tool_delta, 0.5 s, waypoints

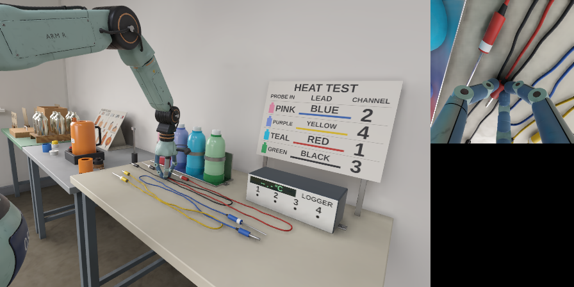R -189 327 886, -3 100 6, -66 2 -75, 8, tips 0 -14 149, 7 8 147, -7 8 148. Base. Camera 345, 1 20 98, 100 -6 0

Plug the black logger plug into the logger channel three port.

R500502502499501500492t500523485i499488497m504486495 B500500500
